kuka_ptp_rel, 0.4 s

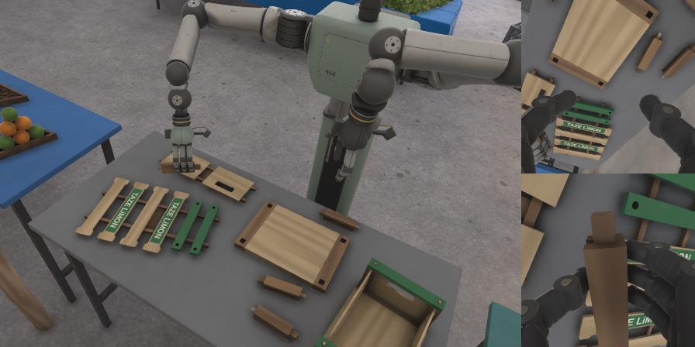R joints 95 80 -113 109 -50 -1 82, 507 -395 925, 31 24 -92, 76 52 39, 23, tips 0 -21 144, 23 21 146, 0 20 146, -23 20 146. L joints 125 31 -103 99 -84 31 5, 524 125 1205, 3 -12 -99, 89 45 -3, 55, tips 0 37 145, 23 -101 130, 0 -35 147, -23 -101 130. Torso joints 789. Base. Camera 1241 265 1827, -65 -32 -69, -49 87 6

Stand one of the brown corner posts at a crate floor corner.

R: PTP_REL {A1 -2.96, A2 1.29, A3 -0.97, A4 14.59, A5 17.96, A6 -9.81, A7 -18.05}
R: GRIP(8.9)
L: PTP_REL {A1 5.69, A2 -9.76, A3 -10.49, A4 -6.85, A5 4.15, A6 8.49, A7 9.25}
L: GRIP(54.0)
SET_torso({t1 -1.0})
